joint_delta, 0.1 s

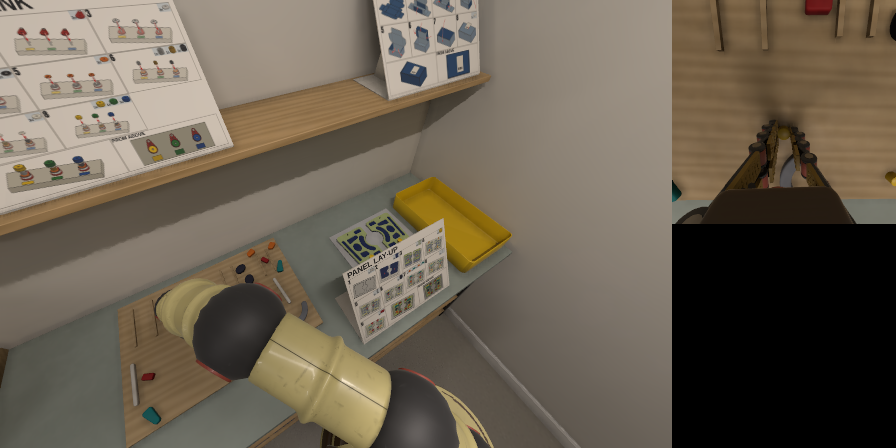R joints -76 35 30 72 0 43 30, 195 649 34, 0 0 -100, 71 -70 0, 18. Torso joints 257. Base. Camera 49 216 903, 63 12 -77, 19 -98 1

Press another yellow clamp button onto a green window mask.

R500499500500500500500491 B500500500
